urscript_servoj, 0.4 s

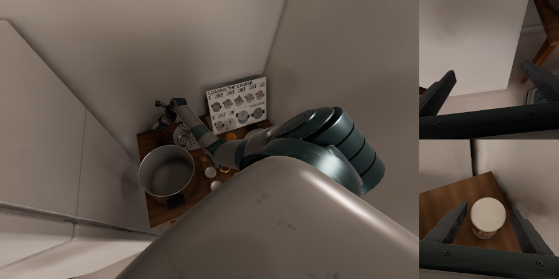R joints 27 8 5 69 33 -69 133, 765 -247 888, 52 38 -76, 59 -81 -1, 81. L joints -28 -3 43 130 53 -83 124, 315 374 920, 61 -27 -75, -40 -92 0, 128. Torso joints 922. Base. Head -44 56. Camera 104 -50 1635, 40 -39 -83, -70 -71 0
servoj([0.4797, 0.1318, 0.0934, 1.2104, 0.5779, -1.2016, 2.3137]) # right
rq_move(94) # right
servoj([-0.4874, -0.0438, 0.7562, 2.2677, 0.9244, -1.4503, 2.1649]) # left
rq_move(0) # left
set_torso([0.922])
set_base([0.000, 0.000, 0.0000])
set_head([-0.7746, 0.9739])

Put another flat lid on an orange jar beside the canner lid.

servoj([0.4753, 0.1350, 0.0943, 1.2785, 0.5689, -1.2561, 2.3498]) # right
set_base([0.000, 0.000, 0.0001])
